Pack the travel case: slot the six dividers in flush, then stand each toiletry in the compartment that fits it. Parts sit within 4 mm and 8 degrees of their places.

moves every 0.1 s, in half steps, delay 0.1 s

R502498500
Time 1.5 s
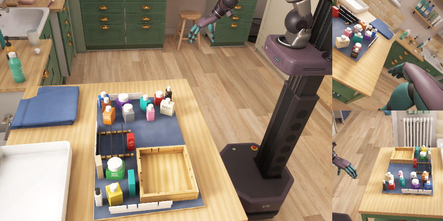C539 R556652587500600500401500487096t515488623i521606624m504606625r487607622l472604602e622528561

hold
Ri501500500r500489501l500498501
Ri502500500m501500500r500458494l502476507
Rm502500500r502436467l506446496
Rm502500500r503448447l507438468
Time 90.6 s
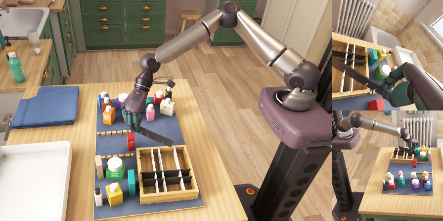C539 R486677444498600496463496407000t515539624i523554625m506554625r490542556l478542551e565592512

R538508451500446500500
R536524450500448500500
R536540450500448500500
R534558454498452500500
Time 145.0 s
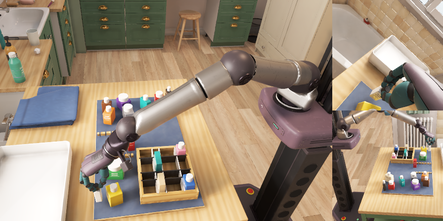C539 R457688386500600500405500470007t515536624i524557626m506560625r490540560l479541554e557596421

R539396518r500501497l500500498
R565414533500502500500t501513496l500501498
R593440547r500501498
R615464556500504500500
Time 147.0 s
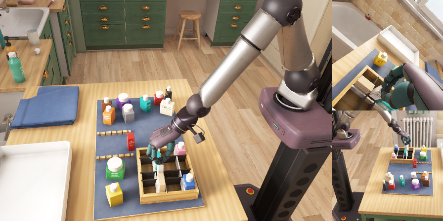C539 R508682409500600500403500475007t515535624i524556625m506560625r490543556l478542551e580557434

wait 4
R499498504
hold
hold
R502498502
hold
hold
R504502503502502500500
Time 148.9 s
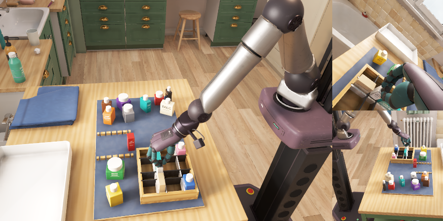C539 R508686410498600501402498478007t515535624i524556625m506560625r490543556l478542551e580560429

R502514502
R502514502
R502514502i499493498m499489495
R502514502
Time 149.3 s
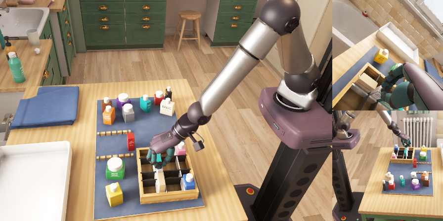C539 R508689410498600501402498478007t515535624i524556625m506560625r490543556l478542551e579561429

R502514502
R502514502
R502514502
R502514502
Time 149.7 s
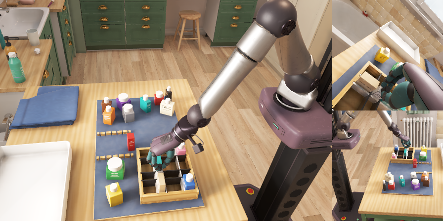C539 R508691410498600501402498478007t515536624i524556625m506560625r490543556l478542551e576563428

R502514502
R502512502
R502510502
R502508502
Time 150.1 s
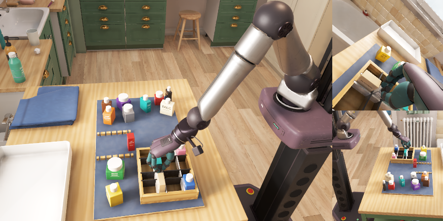C539 R508694410498600501402498478007t515536624i524556625m506560625r490543556l478542551e575564428

Rt502516494m500490495
R502500500t501507498i499497499m500495498
Rt500499500i500501500m500501500
Rt500498500i500503500m500503500
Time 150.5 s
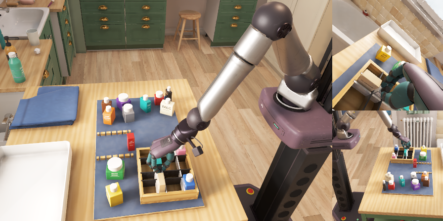C539 R508694410498600501402498478009t515534624i524557625m506560625r490543556l478542551e575565428

Rt500496500i500505500m500505500
Rt500494500i500509500m500507500r500498502l500499502
R502498502m500505500r500498506l500499503
Rt500497500i500504500m500501500r500500505l501497504
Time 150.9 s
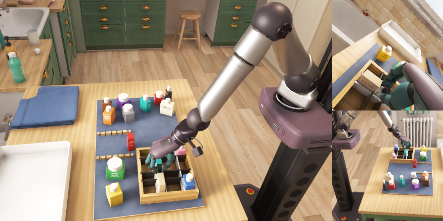C539 R508694409498600501402498478020t515530624i524563625m506566625r490541557l478541552e575565428

Rr500500503l501499505
Rr500500502l500500503
R502490502r500500502l500500503
R499480504m501500500r500500502
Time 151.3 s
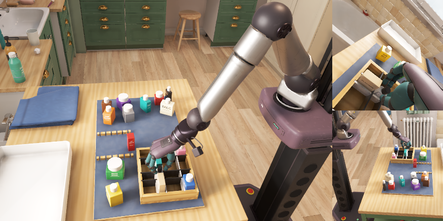C539 R508694410498600501402498478022t515528624i524565625m506566625r490541562l478540557e575564428

R484462507500504500500r500500502l501499502
R463448511500510500500r500500502
R429450517498520500500r500500502
R400462521498528498500t500498500i499503500m500502500
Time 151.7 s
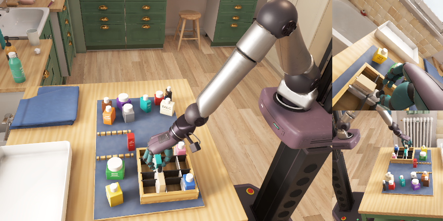C539 R504689410498600501402498481022t515528624i524565625m507566625r490541564l479539559e577563428

R375478526498534498500t500486500i499514500m500514500r500499501
R360488529498536498500t500481500i500519500m500519500
R360496529498536500500
R370504529498534500500
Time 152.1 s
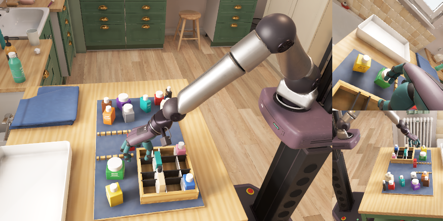C539 R482685415500600500400500502056t515512625i524583625m507583625r490540566l479539559e574573417

R396512522498528500500
R423518517500520502500
R455516511500514502500
R478510508
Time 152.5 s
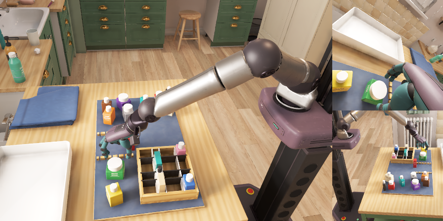C539 R468688418501600500401501515061t515508624i524585625m507585625r490540566l479539559e568585412

hold
hold
R500500502
hold
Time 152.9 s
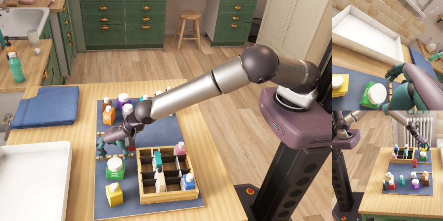C539 R466689418500600500401500517061t515508624i524585625m507585625r490540566l479539559e567587412

hold
R502516502
R504538503
R504552503500498500500
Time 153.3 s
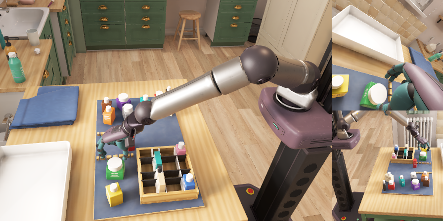C539 R466690418500600500401500516061t515508624i524585625m507585625r490540566l479539559e567587412

R504552503
R502538502
R502524502t500503500i500497500m500498500
R502514502t500513500i500488500m500488500
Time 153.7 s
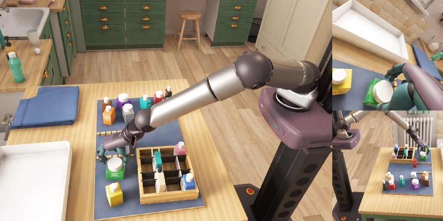C539 R466698418500600500401500516060t515509624i524584625m507585625r490540566l479539559e564592412

hold
R502504502t501504500i499499500m500499500
Rt501509499i499499500m499498499r500501498l500501498
Rt501516497i499495499m499495498r500500497l501500497
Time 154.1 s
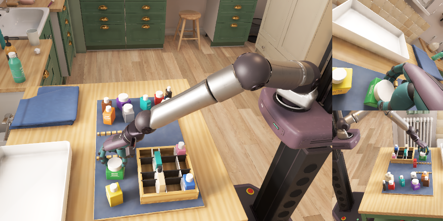C539 R466699418500600500401500516048t515515625i524578626m507579625r490540565l479539559e564593412

Rt501518497i499492499m500492498
Rt501519497i499489499m500490498r500500497l501501497
Rm500490498r500500497l501501497
hold
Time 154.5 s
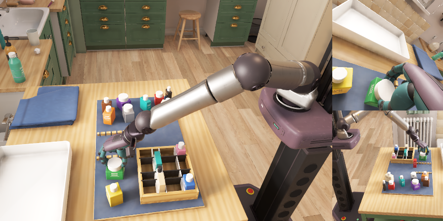C539 R466699418500600500401500516045t515517624i524577626m506578625r490540562l479539556e564593412

R502494502i499491498r500501497l500500498
R504484503l500500498
R507464504500494500500
R515438505500488502500r500501498l500501498
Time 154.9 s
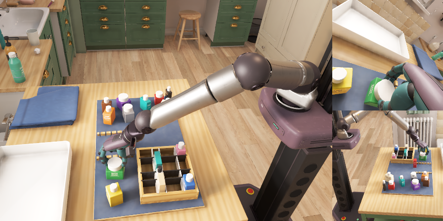C539 R467698418500600500401500515045t515516624i524577625m506578625r490541559l479540553e565592412

R525412505500478502500
R535396507500468500500
R543394509500460500500r500501498l500501499
R549402510500454498500
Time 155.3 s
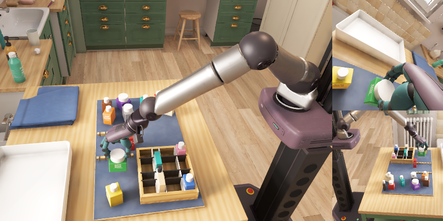C539 R470685418500600500400500503045t515516624i524577625m506578625r490542557l478541551e567581418

R553422509500450500500
R556444507498448500500
R556466507498448500500
R553480509498448500500
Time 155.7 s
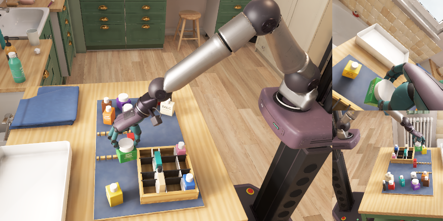C539 R479674420500600500404500474045t515516624i524577625m506578625r490542556l478542551e570563442

R553490509500450500500
R553494509500450500500
R556496507498450500500
R556496507498448500500e498504604
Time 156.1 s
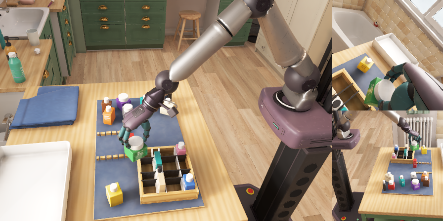C539 R488673421500600501414500448045t515516624i524577625m506578625r490542556l478542551e570560461

R555496509498448500500
R553496509498448500500
R553498509498450500500
R554498507498450500500t500519496r499501500
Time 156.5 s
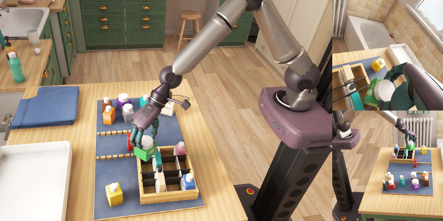C539 R495673422500600500430500429045t515516624i524577625m506578625r490542556l478542551e570561472

R556498507498450500500
R556496507498450500500
R555496509500450500500
R555498509500450500500
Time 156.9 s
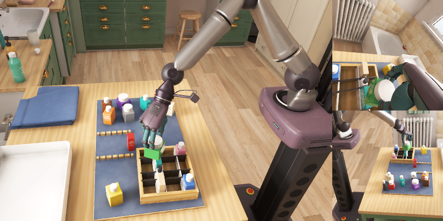C539 R503672423500600500452500412045t514517624i524577625m506578625r490543556l478542551e571563483

R553500509500450500500
R553498509500450500500
R549500508500454500500
R544504507500460498500
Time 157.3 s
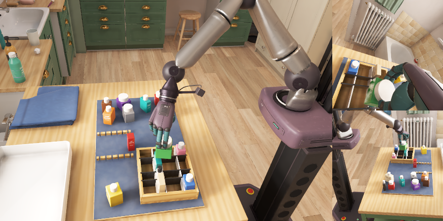C539 R512672424499600500477500403045t513517624i524577625m506578625r490543556l478542551e571565490

R532516504498472498500
R522532502500482498500
R512548500500490500500
R506560501
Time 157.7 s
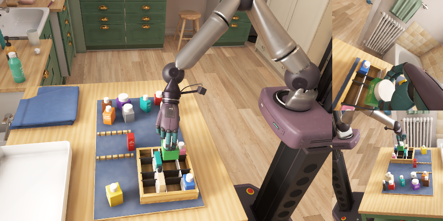C539 R516676425500600500493500400045t513517624i524577625m506578625r490543556l478542551e570568493

R504556501
R502544500
R502526500
R502512500
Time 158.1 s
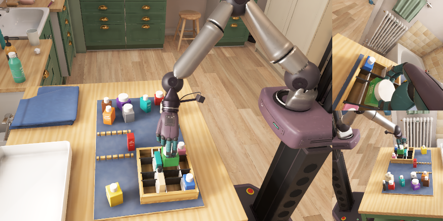C539 R517685424500600500494500400045t513517624i524577625m506578625r490543556l478542551e565574494

hold
Rt502519497
hold
hold
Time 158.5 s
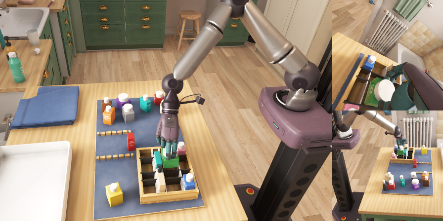C539 R517685424500600500494500400045t514517624i524577625m506578625r490543556l478542551e565574494

hold
hold
hold
R502498498
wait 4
R504500503
R505504503500502502500
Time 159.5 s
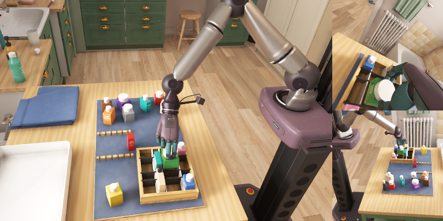C539 R517686424500600500494500400045t514517624i524577625m506578625r489543556l478542551e565574494

R505508503
R506510501
R504512501
R502514500502500500500
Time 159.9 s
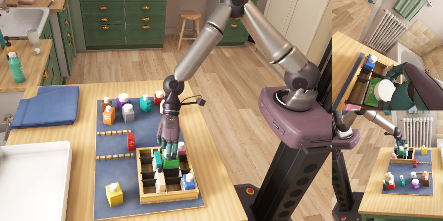C539 R517687425499600500493500400045t514517624i524577625m506578625r489543556l478542551e565575495

R502514500
R502514500
R502514500
R502514500
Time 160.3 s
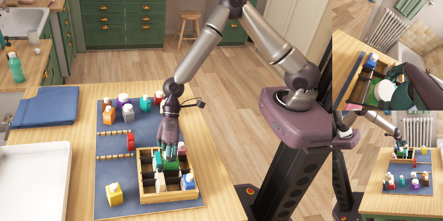C539 R517690425499600501493501400045t514517624i524577625m506578625r489543556l478542551e564576494

R502514500
R502514500
R502512500
R502512500
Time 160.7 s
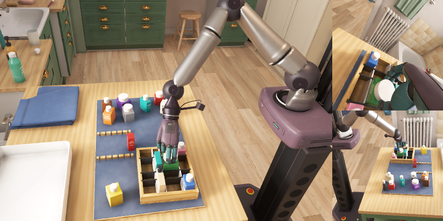C539 R517692425499600501493501400045t514517624i524577625m506578625r490543556l478542551e562578494

R502514500
R502514500
R502514500
R502512500
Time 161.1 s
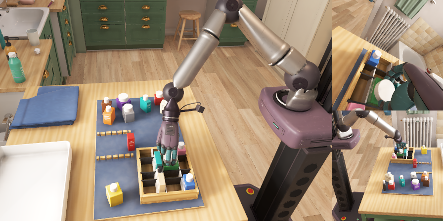C539 R517695425499600501493501400045t514517624i524577625m506578625r489543556l478542551e561580495

R502512500
R502510500
hold
R502504500t502516497i499493499m500493498
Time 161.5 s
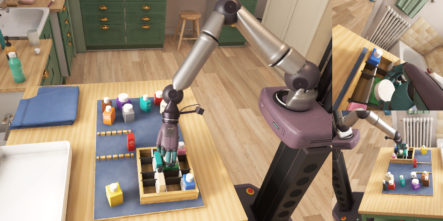C539 R517697424499600501493501400045t514517624i524577625m506578625r490543556l478542551e560582495

R502500500t501506500i500497500m500497500
Rt500499500i500501500m500501500
R502498500t500497500i500503500m500503500
Rt500496500i500505500m500505500
Rt501494500i500506500m500506500r500500503l500499501
Rt501496500i500504500m500503500r500497506l501498505
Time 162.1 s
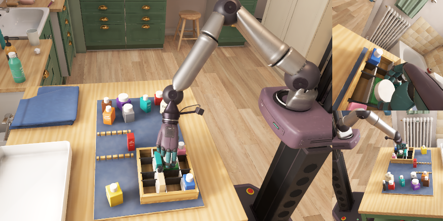C539 R517697424499600501493501400053t514513624i524581625m506582625r490543556l478542551e560582495

Rt501498500r500499504l500499504
Rm500499500r500498506l501499506
Rr500499505
R502490500r501498503l501499504
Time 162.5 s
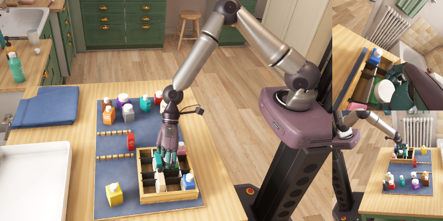C539 R517697424499600501493501400059t515510624i524584625m506584625r490541563l478540556e560582495

R502478502r500500502l500500502
R502458502r500500501
R499440506500502500500l500500501
R490436518500508500500
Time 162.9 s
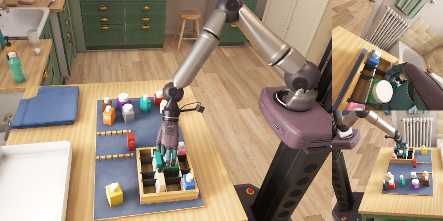C539 R517692425499600501493501400058t515510624i524584625m506583625r490540566l478539559e563578495

R480442539500514500500
R464462566498524500500t500505500i500497500m500498500l501500499
R449478592498534500500t500502500i500498500l501500500
R437492612498542500500t500506500i500497500m500497500l500500499
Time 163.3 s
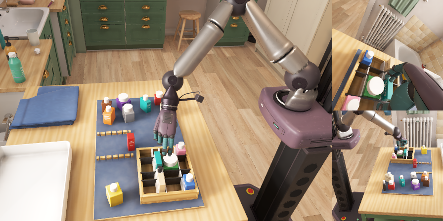C539 R512685433499600501482500402054t515512624i524582625m506582625r490540566l479539559e568574498

R431496623500546500500t500499500i499500500m501500500l500500501
R430498627500548500500t500499500i500501500
R428498628500548500500i500501500m500501500
R428498628500548500500e508508520
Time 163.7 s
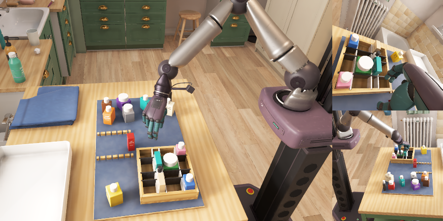C539 R501684452500600500458500409054t515512624i524582625m507582625r490540566l479539560e571575504

R428498628500548500500
R428498628500548500500
R427498630500550500500
R427500630502550500500
